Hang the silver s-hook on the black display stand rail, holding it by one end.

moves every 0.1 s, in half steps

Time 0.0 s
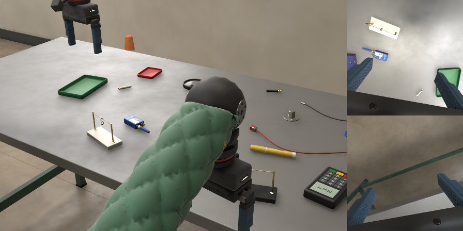C528 R518626389500600500427500568110e448603289 L439601550500600500427500568110e319563589

R497496499 L497498499500500500485
L503500501500496500500
L511502503500490500470
L528510505500480500500
L548518507500468500486
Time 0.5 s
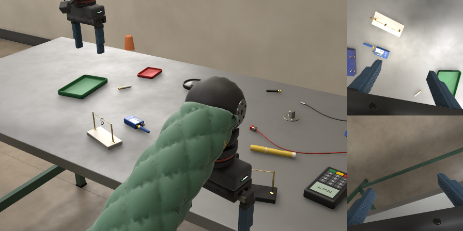C528 R518626389500600500427500568110e448603289 L444603550499600500420500559070e322563588

L566528511500454500500
L579538510502444499485
L583544512501440497500
L582544511501440497485
L582548511502438499500
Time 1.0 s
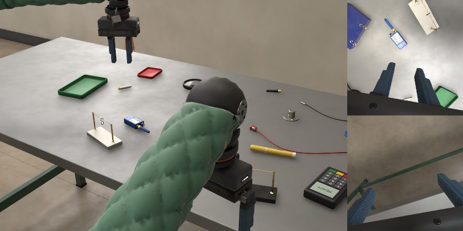C528 R518626389500600500427500568110e448603289 L466615553499600500401499510036e340568579

L581552509502440499485
L583554508501438497500
L580556507501438497500
L577558506501438497500
L575558506502440499500
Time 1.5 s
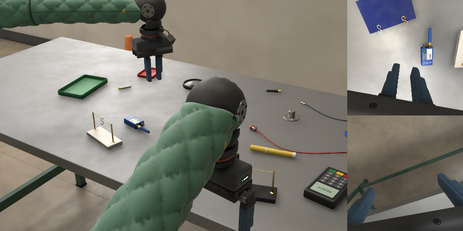C528 R518626389500600500427500568110e448603289 L489631556499600499411499454021e359576564

L571564503502440499500
L567568501501440497500
L554566501501448497500
L538558501503462498500
L522546501503478498500
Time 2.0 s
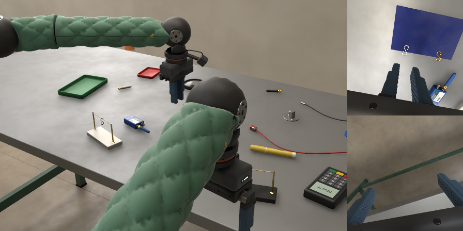C528 R518626389500600500427500568110e448603289 L505649556499600500441499419021e377587545

L507530500502490499500
L498516501
L496504500
hold
hold
hold
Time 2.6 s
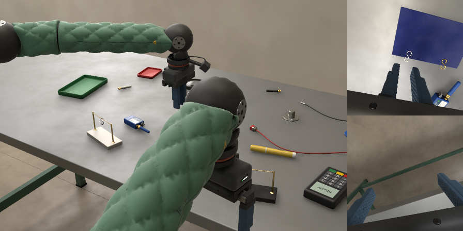C528 R518626389500600500427500568110e448603289 L506653556500600500443500418021e379590542

L496502498
L498508497499500498500
L498514497
L498518497
L497516495
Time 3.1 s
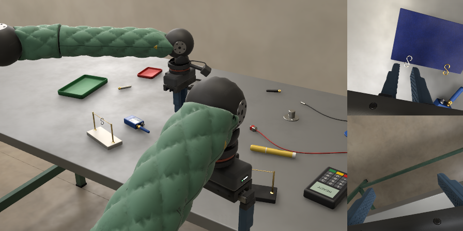C528 R518626389500600500427500568110e448603289 L507657555500600500443500418021e379592541

L495510496
hold
hold
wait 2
L496496498502502499497
hold
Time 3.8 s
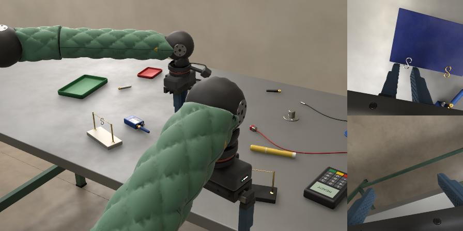C528 R518626389500600500427500568110e448603289 L507658555500600500443500418017e379593541

L495496499500500500497
hold
L495498499499500498497
hold
L493496500500500500497
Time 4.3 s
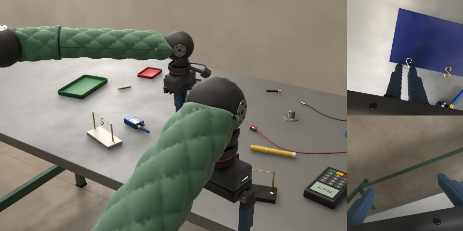C528 R518626389500600500427500568110e448603289 L507658555501600500443500418011e379593541

L495496499
hold
L495496499
hold
hold
hold
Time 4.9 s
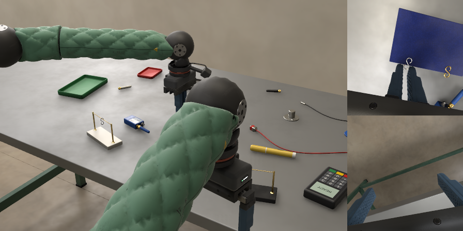C528 R518626389500600500427500568110e448603289 L507658555500600500443500418009e379593541

L495488499
L493480500
L491468500
L491458500
L491462500
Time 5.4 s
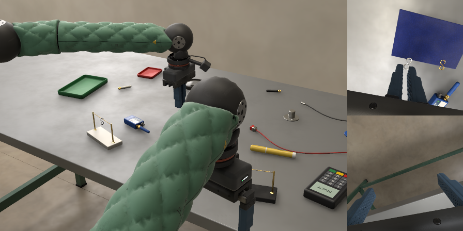C528 R518626389500600500427500568110e448603289 L506651555500600500442500418009e379590542

L492474502
L494488501
hold
hold
hold
hold
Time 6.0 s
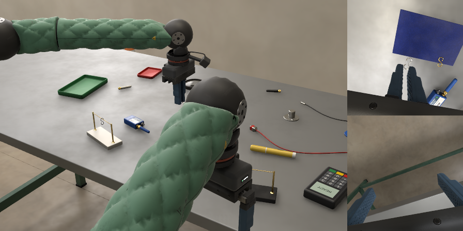C528 R518626389500600500427500568110e448603289 L506649556500600500443500418009e378589543

L491492500
L490492499
hold
hold
hold
L501494490500502496500
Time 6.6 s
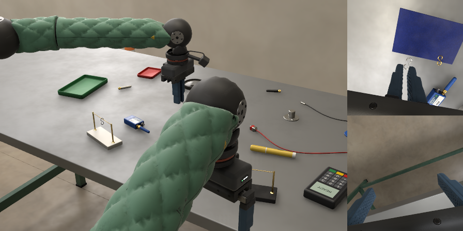C528 R518626389500600500427500568110e448603289 L505649556500600500443500418009e378588544

L508492477497506490500
L516488456496510484500
L527488438494514478500
L534486427494518473500
L539486423492520470500
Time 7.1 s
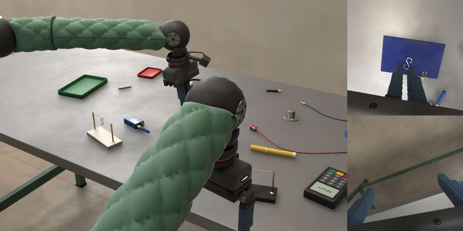C528 R518626389500600500427500568110e448603289 L512647543516599495435507425009e375588547

L540488417491520468500
L540488417491520468500
L540488417492520470500
L539488420492518470500e522528474
L540492417491520468500
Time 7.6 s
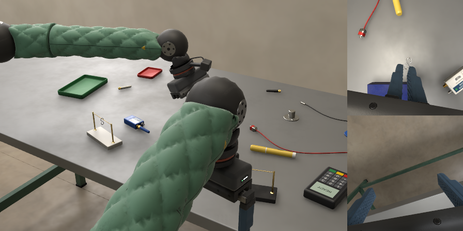C528 R518626389500600500427500568110e448604289 L524644520541590483426522437009e375593548

L541490419492520470500
L541490414492520470500
L540490417493520467500
L538494418493520467500
L539492415491520468500
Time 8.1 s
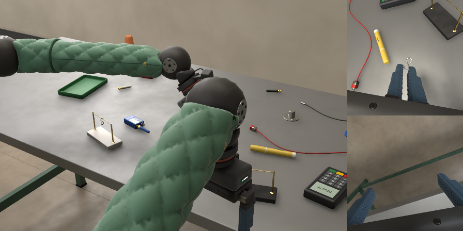C528 R518626389500600500427500568110e448604289 L536643498560573467423540450009e378603543

L539494415492518470500
L541496414492520470500
L537496416492520470500
L533500417492518470500
L528502420493516472500
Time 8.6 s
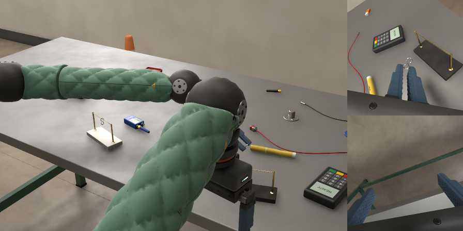C528 R518626389500600500427500568110e448604289 L547643475569552450428557460009e384617528

L522506430494514478500
L512506452498508488500
L502506471
L498500488499498498500
hold
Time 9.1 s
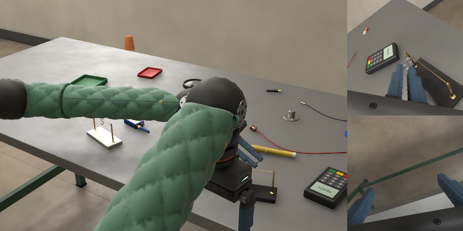C528 R518626389500600500427500568110e448604289 L551646463571544445432563463009e387624519

hold
L495494499
hold
hold
L494498497
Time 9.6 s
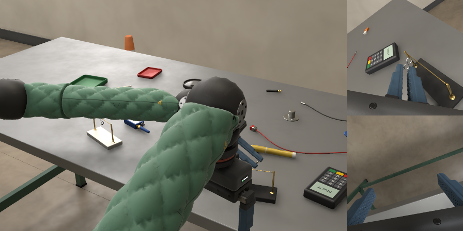C528 R518626389500600500427500568110e448604289 L551646463571544445432563462009e387624519

L492502491
L492504486
L492502486
L492502491
L494500494
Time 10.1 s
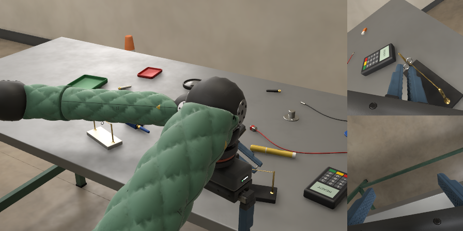C528 R518626389500600500427500568110e448604289 L550648460571544445432563462009e387625519

L495498496
hold
hold
hold
L496496500
L496498500
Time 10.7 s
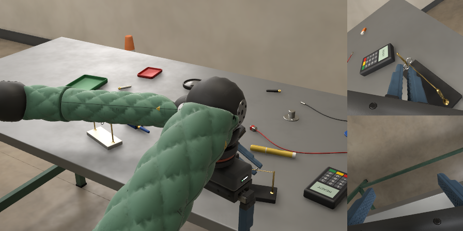C528 R518626389500600500427500568110e448604289 L550648459571544445432563462009e387625519

L496500500
L497500502
L497500502
L495500503
L496500505
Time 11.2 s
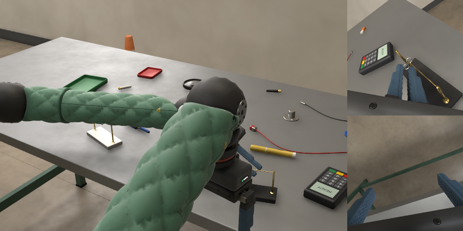C528 R518626389500600500427500568110e448604289 L550650460571544445432563462009e387626518

hold
L497496502
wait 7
L496494500500500500511
hold
hold
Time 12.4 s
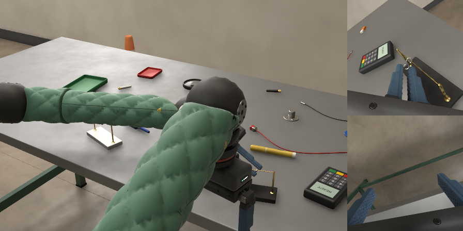C528 R518626389500600500427500568110e448604289 L551650460571544445432563462015e387626518

hold
L492492502
L486490508
L482482517
L479468524
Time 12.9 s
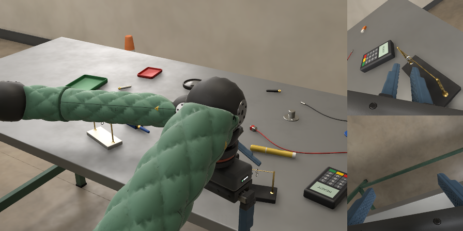C528 R518626389500600500427500568110e448604289 L549649462571544445432563462020e385626522

L477452532
L474436540
L475430542
L476434539
L481448532
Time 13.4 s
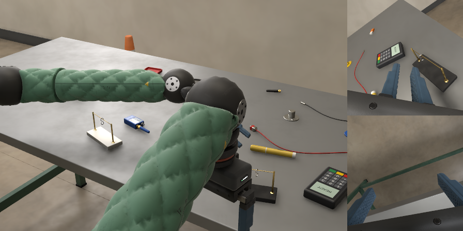C528 R518626389500600500427500568110e448604289 L543634473571544445432563462020e381619534

L488464519
L492482509
L495490503
hold
hold
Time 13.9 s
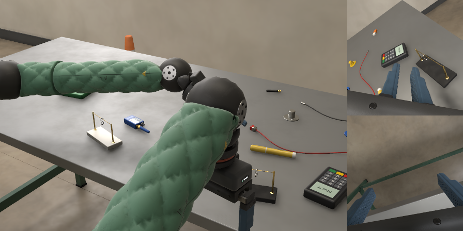C528 R518626389500600500427500568110e448604289 L542630475571544445432563462020e380617537

hold
L496494500
hold
hold
hold
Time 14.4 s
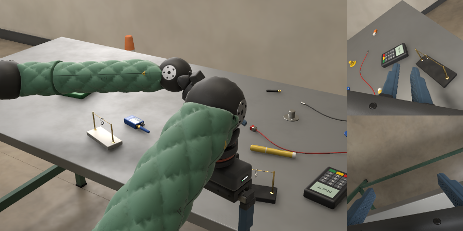C528 R518626389500600500427500568110e448604289 L542629476571544445432563462020e380617537

hold
hold
hold
hold
hold
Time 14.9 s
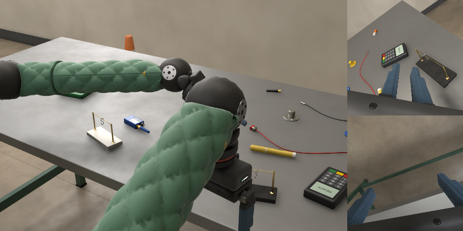C528 R518626389500600500427500568110e448604289 L542629475571544445432563462020e380617537

hold
hold
hold
hold
hold
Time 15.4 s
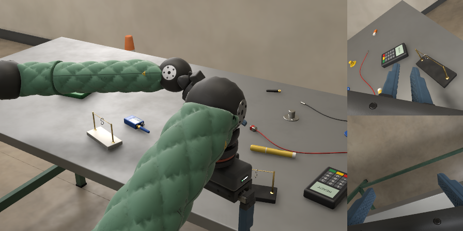C528 R518626389500600500427500568110e448604289 L542629475571544445432563462020e380617537

hold
hold
hold
hold
hold
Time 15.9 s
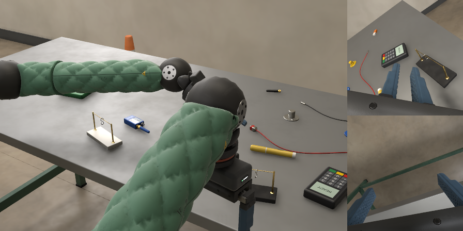C528 R518626389500600500427500568110e448604289 L542629475571544445432563462020e380617537

hold
hold
hold
hold
hold
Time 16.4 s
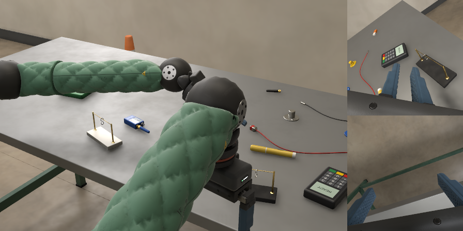C528 R518626389500600500427500568110e448604289 L542629475571544445432563462020e380617537

hold
hold
hold
hold
hold
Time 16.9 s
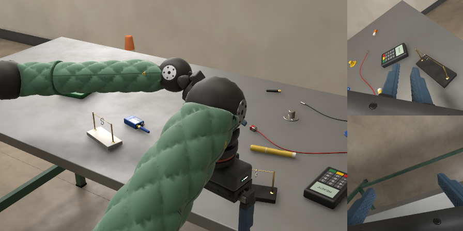C528 R518626389500600500427500568110e448604289 L542629475571544445432563462020e380617537

hold
hold
hold
hold
hold
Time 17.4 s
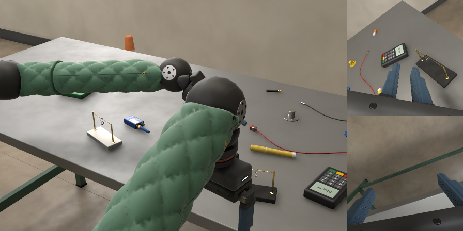C528 R518626389500600500427500568110e448604289 L542629475571544445432563462020e380617537

hold
hold
hold
hold
hold
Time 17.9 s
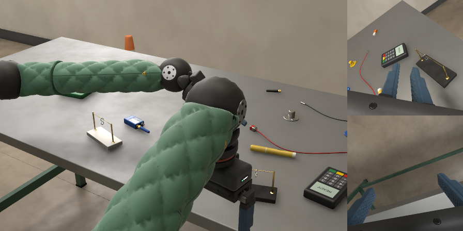C528 R518626389500600500427500568110e448604289 L542629475571544445432563462020e380617537

hold
hold
hold
hold
hold
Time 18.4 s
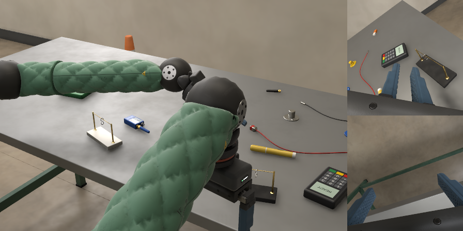C528 R518626389500600500427500568110e448604289 L542629475571544445432563462020e380617537

hold
hold
hold
hold
hold
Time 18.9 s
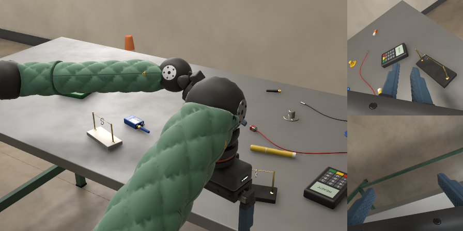C528 R518626389500600500427500568110e448604289 L542629475571544445432563462020e380617537

hold
hold
hold
hold
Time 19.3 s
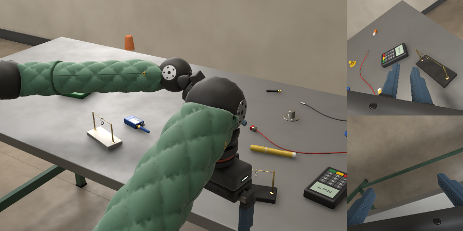C528 R518626389500600500427500568110e448604289 L542629475571544445432563462020e380617537

hold
hold
hold
hold
hold
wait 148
done
